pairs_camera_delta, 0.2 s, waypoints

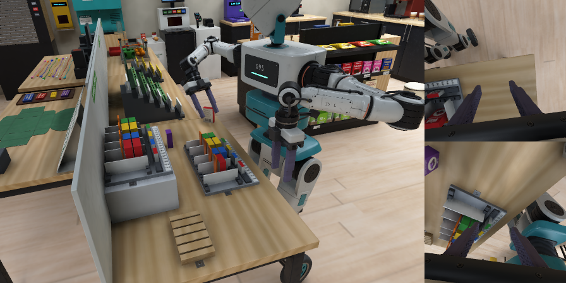R -14 -138 1405, 41 91 -1, 76 -33 56, 77. L 221 95 935, 3 87 48, 31 45 -84, 67. Base. Camera 706, -3 -87 -49

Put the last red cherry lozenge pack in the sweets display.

R: position x=-1 y=-20 z=+39 rotation rx=-0.2 ry=+14.9 rz=+7.4 | L: position x=+0 y=+0 z=+0 rotation rx=-0.1 ry=+0.0 rz=+0.0 | base forward=+0 left=+0 turn_left=+0.0
